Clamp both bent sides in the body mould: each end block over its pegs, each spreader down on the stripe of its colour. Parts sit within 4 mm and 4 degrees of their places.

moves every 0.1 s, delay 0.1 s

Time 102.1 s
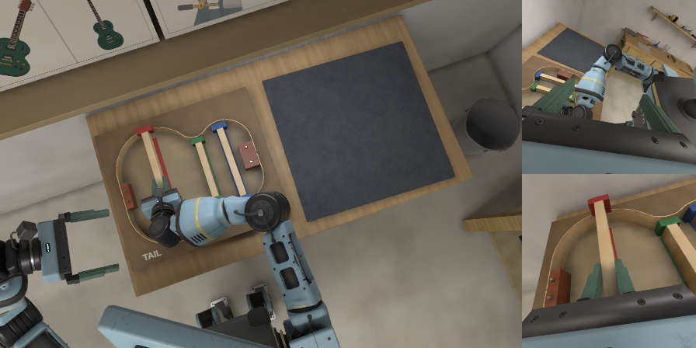C581 R417800296475559576595499532022e502738267 L421700249589542520531478408110e348741202

R500508500498500499500
hold
hold
hold
R500505500
R500511500
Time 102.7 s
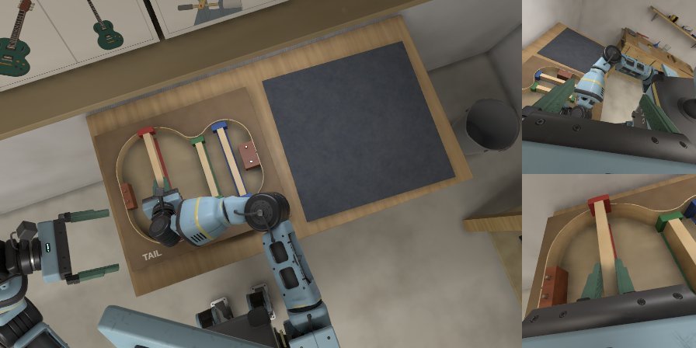C581 R418802296475561575595499532022e502739267 L421700249589542520531478408110e348741202

R500518500499499500500e496507499
R500522500
R500514500499500500500
R501513499
R501513500
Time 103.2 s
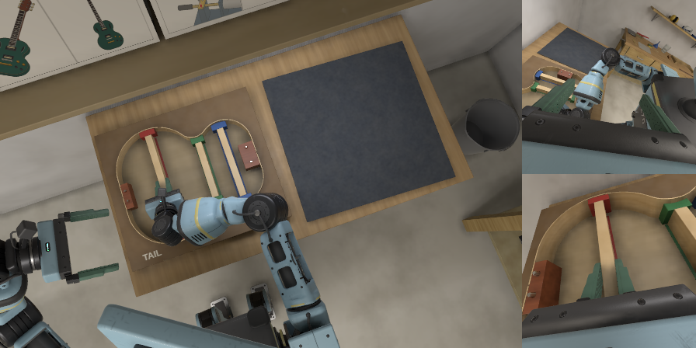C581 R417809296475561575595499533022e501743266 L421700249589542520531477408110e348741202

R500515500498500499500
R500510500
hold
hold
R501505500500500500500
R501502500500500500512
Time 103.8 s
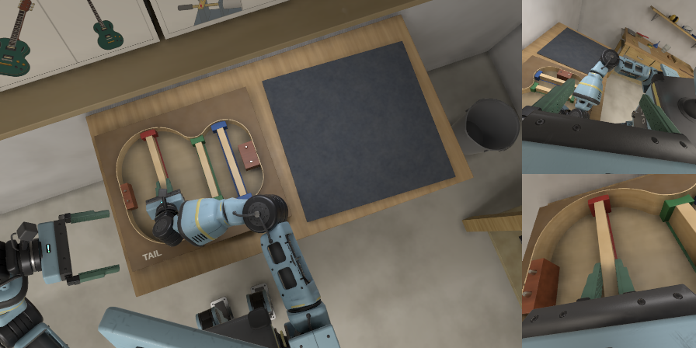C581 R418811296475561575595499533022e501744266 L421700249589542520531478408110e348741202

R501501500
hold
R500498500
hold
hold
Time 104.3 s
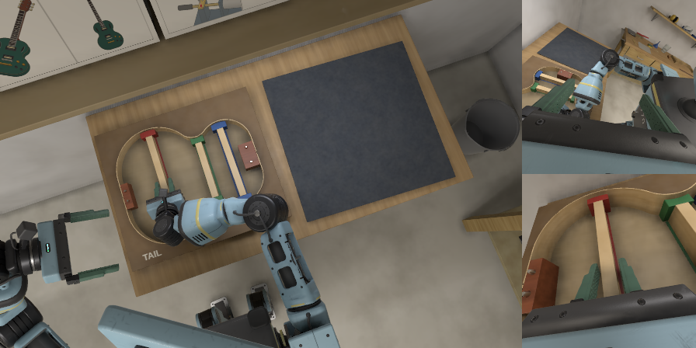C581 R418811296475561575595499533034e501744266 L421700249589542520531478408110e348741202

hold
R500492500
R500481500
R500467499
R501458498500500500540e506472501
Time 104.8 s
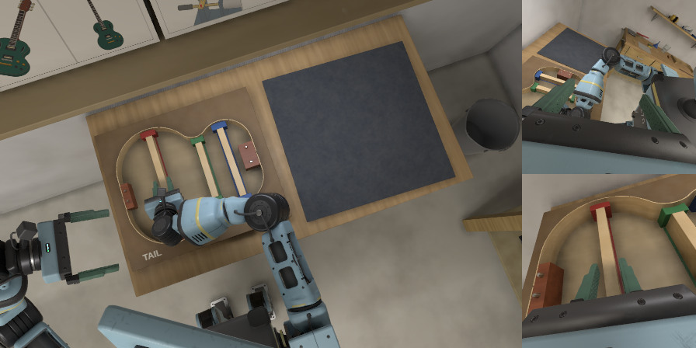C581 R418805296475561575595499533034e502742266 L421700249589542520531478408110e348741202

R502453494500500500540e507468500
R504453488500500500540e507469499
R506455481500500500540
R508459476500500500540
R509466474500500500534
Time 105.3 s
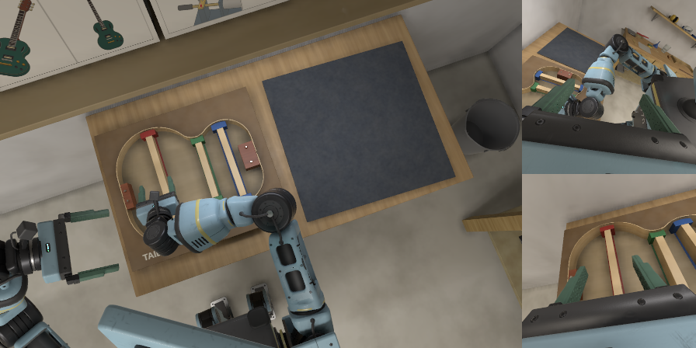C581 R420780289474561575594500533083e506726266 L421700249589542520531478408110e348742202

R508473476
R506481482
R504488488
R502495495
R500499499
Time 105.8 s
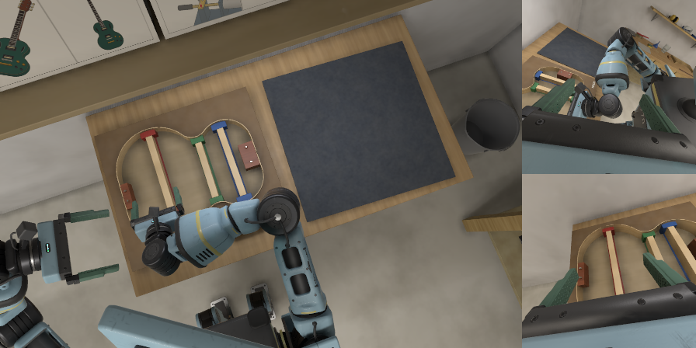C581 R423769279474561575594500533110e508718265 L421700249589542520531478408110e348741202

hold
hold
hold
R500500500
hold
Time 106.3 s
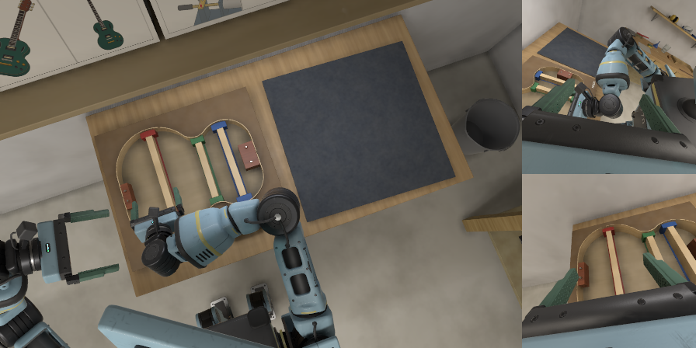C581 R423769279474561575594500533110e508718265 L421700249589542520531478408110e348741202

hold
hold
hold
hold
hold
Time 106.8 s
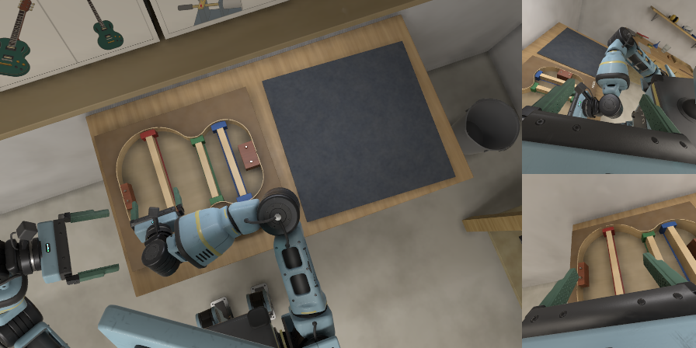C581 R423769279474561575594500533110e508718265 L421700249589542520531478408110e348741202

done
